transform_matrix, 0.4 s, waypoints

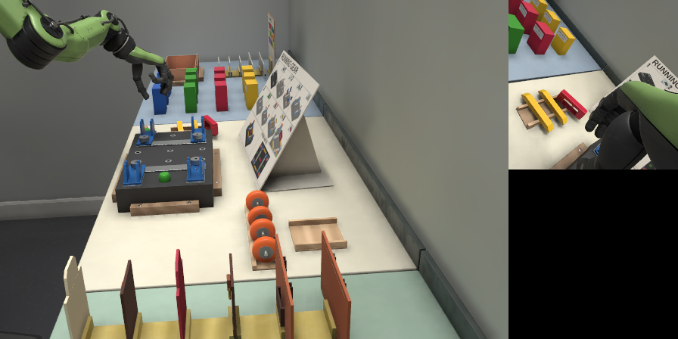R 456 -463 168, 1 -11 -99, 68 -73 9, 35, tips 15 22 124, 24 72 126, 7 72 125, -10 40 66. Base. Camera -946 -1020 566, 90 18 -39, 19 -98 -3
matrix: 0.737 0.675 0.015 0.456 0.673 -0.732 -0.108 -0.463 -0.062 0.089 -0.994 0.168; gripper: 0.035; thumb: 0.015 0.022 0.124; index: 0.024 0.072 0.126; middle: 0.007 0.072 0.125; ring: -0.010 0.040 0.066
base: 0.000 0.000 0.000

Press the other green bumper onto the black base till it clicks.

matrix: 0.551 0.835 0.003 0.532 0.835 -0.550 -0.017 -0.394 -0.013 0.012 -1.000 0.076; index: 0.024 0.071 0.126
